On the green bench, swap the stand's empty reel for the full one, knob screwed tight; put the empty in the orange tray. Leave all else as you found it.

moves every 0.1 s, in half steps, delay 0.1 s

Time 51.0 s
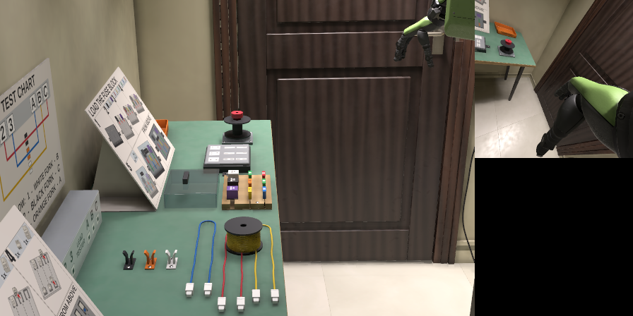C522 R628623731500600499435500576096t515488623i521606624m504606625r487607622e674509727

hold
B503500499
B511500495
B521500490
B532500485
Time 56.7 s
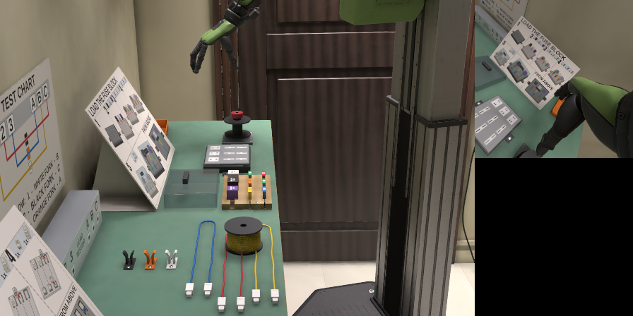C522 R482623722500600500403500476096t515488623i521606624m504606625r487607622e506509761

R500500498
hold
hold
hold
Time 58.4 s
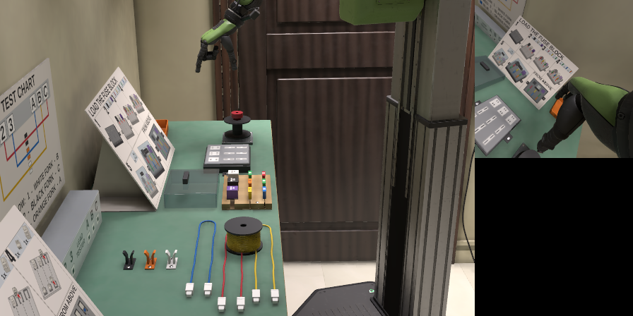C522 R482622724498600499402498479058t515497624i515596625m506544575r490540566e511513771

R515500544493512512500t500513500i500486500
R514500542493514512500t500512500i500489500
R513502536495514514500t500510500i500490500m500500499r500500499
R512504532497516513500t500501500i500498500r499500500
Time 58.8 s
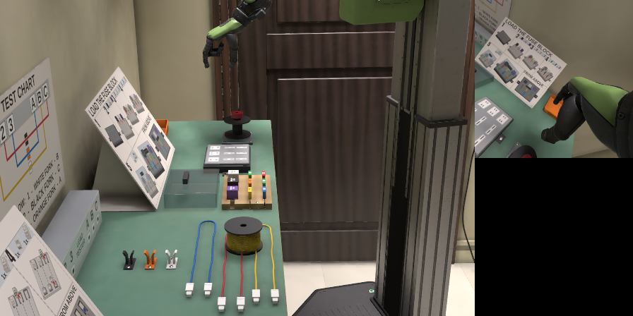C522 R485622733489599494401488488035t515512624i515580625m506544575r490540566e531529793

R510508531497518513500t500505500i500493500
R509512529497520513500t500501500i500501500
R511516526499520511500t500501500
R510522522499522506500r501500500
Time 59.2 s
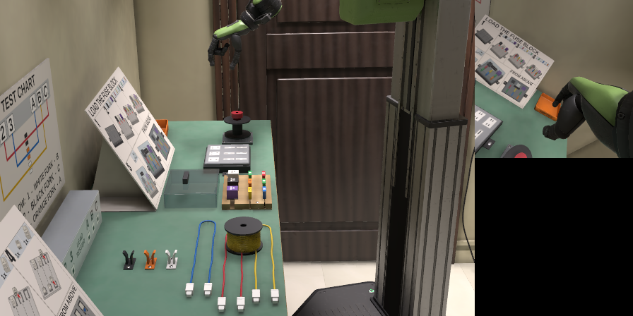C522 R486624740479597494402479502029t515516624i516576625m506543574r489540566e554554803

R511528518501524504500t500499500
R510538514502524500500
R513548509502524493500
R517560502501524487500
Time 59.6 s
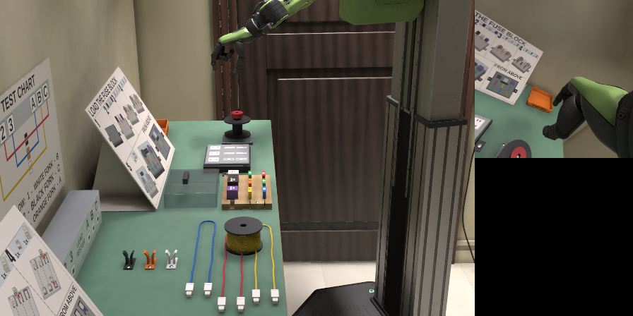C522 R488631744477597499404478519031t515515624i515578625m506543574r490541566e573583795

R519568493500522482500
R521572486499518478500
R522568482498514476500
R522558482499510480500
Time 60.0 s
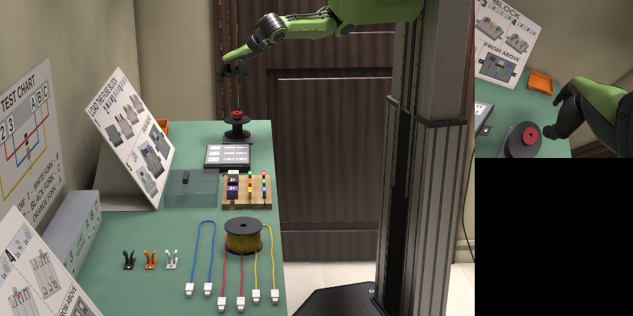C522 R493646742491600501406491533031t515515624i515578625m506543574r490541566e582606776

R518538487499504486500
R509518494499502494500
hold
hold
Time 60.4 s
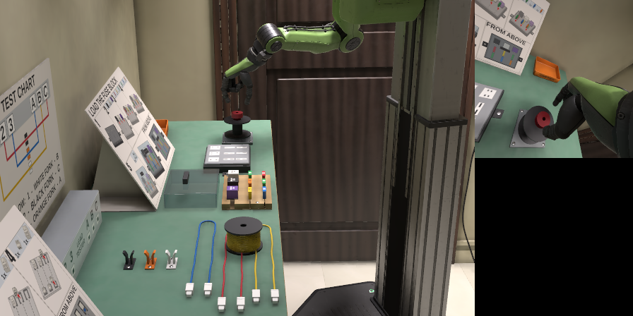C522 R496653740500600500407500536031t515515624i515578625m506543574r490541566e583610770

hold
R498518499500494500500
R497538497500488500500
R497546497500486500500
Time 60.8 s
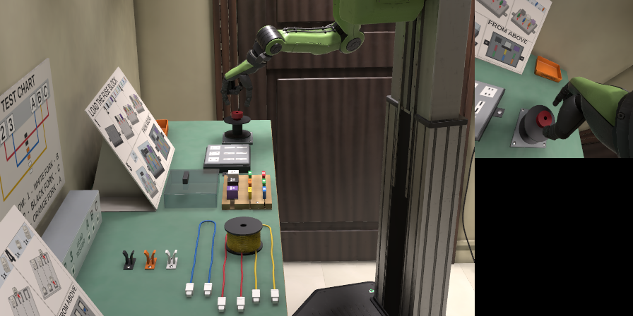C522 R496657740500600500405500533031t515515624i515578625m506543574r490541566e585611769

R497540497500488500500
R497522497
R500508498500498500500
R500500500
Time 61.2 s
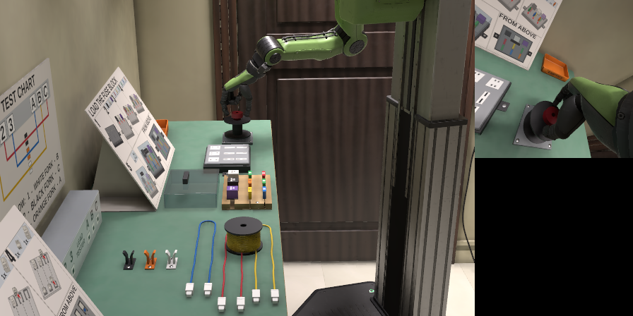C522 R495663739500600500404500527031t515515624i515578625m506543574r490541566e586612767

hold
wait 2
Rt500505500i500495500
hold
Rt500505500
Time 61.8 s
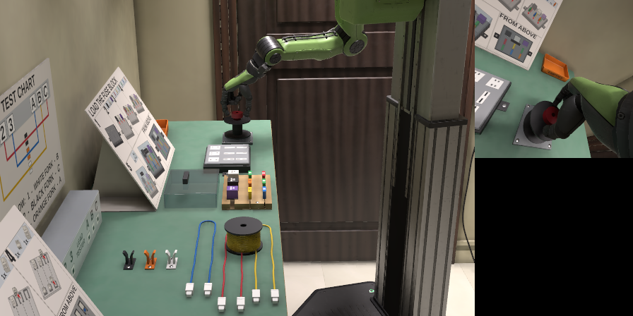C522 R496663739500600500404500527026t515518624i516575625m506543574r490541566e586612767

Rt500504500i500496500
Rt500504500i500496500
Rt500504500i500496500
Rt500504500i500496500
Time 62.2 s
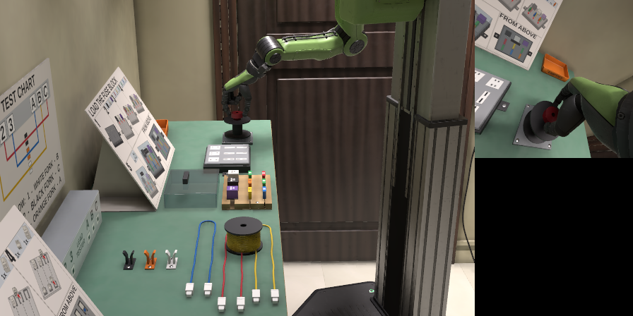C522 R496663739500600500404500527020t515522625i516571625m506543574r490541566e586612767

Rt499500500i499496500
Rt500503499i500498499
Rt500509498i500493498m500500499r500500498
Rt501514497i501488497m500500497r500500497
Rt501515497i501487497
Rt501515497i502487497m500500497r500500497
Rm500500497r500500497
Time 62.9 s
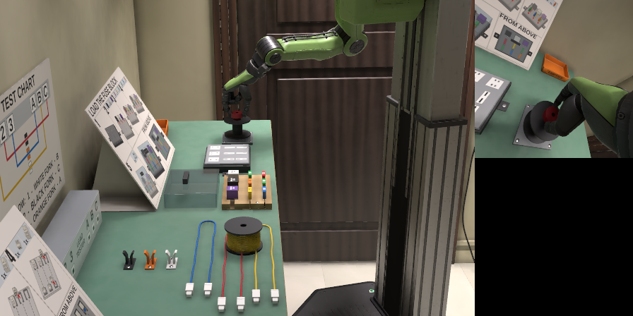C522 R496663739500600500404500527017t515524624i515569625m506543571r490541563e586612767

Rm500500497
Rm500500497r500500497
hold
Rm500500497r500501497
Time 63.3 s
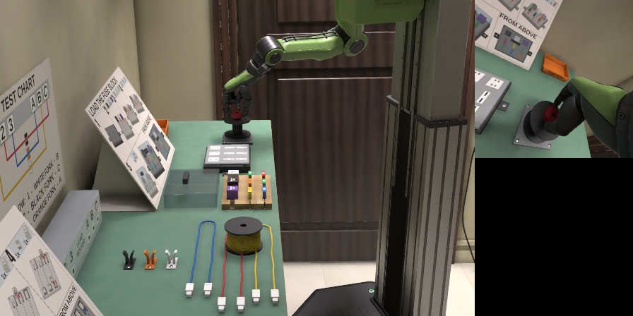C522 R496663739500600500404500527017t515524624i516569625m506544567r490541559e586612767

hold
Rm500500497
Rm500501498r499501499
hold
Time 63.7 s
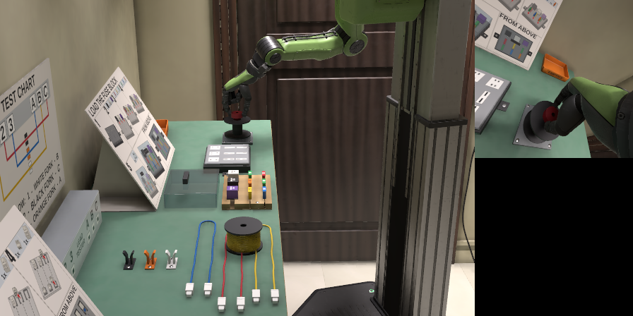C522 R496663739500600500404500527018t515524624i516569625m506544563r490542557e586612767

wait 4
Rt501508498i501493498m500500501r500500501
Rt500496500i500504500m500500502r500499502
Rt500495500i500505500m500500503r500499503
Ri499504500m500500503
Rt502498500r500500502
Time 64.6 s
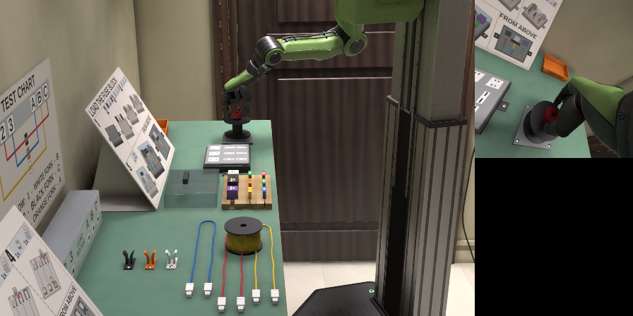C522 R495663739500600500404500527025t515520624i515573625m506544567r489541559e586612767

Ri499500500m500500502
Rt502501500i499498500r500500502
Rt500507499i500493499m500500502
Rt500515498i502486498
Rt500519497i503482497
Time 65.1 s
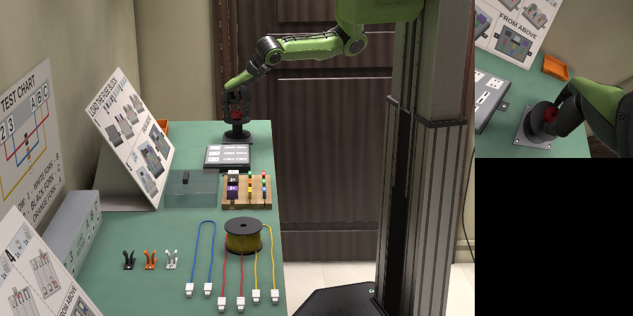C522 R496663739500600500404500527019t517523624i515569625m506544569r489541562e586612767

Rt497517496i503483496
Rt496516496m500500501r500500501
Rt495517496i504483495
Rt495518496i505483495
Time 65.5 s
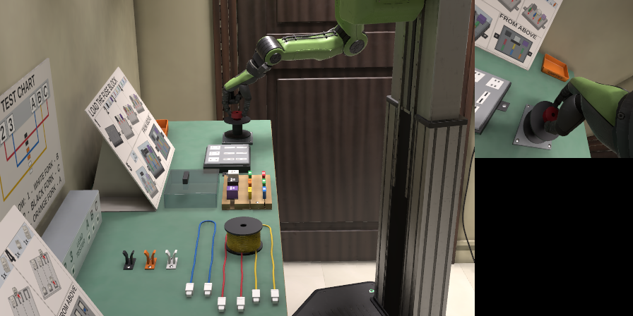C522 R495663739500600500404500527017t514524624i516568625m506544569r489541562e586612767

Rt495520496i505482495
Rt497521497i504482495
Rt498522497i502482495
Rt501523497i500482495
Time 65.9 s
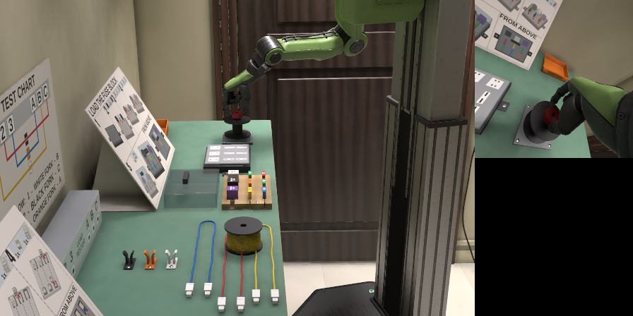C522 R496662739500600500404500527013t503526625i527564625m506544570r489541562e586612767

Ri498482495
Rt496504500i504498500
Rt495500500i504502501
Ri503504500
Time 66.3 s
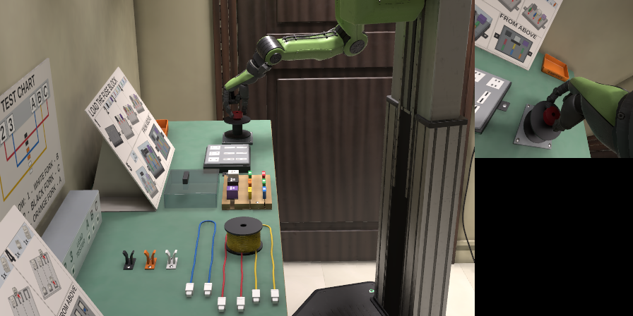C522 R496662739500600500404500527009t497529625i533561625m506544570r489541562e586612767

Rt502496500i499507500
Rt511492500i491509500
Rt518491500i483509500
Rt518493500i483506500
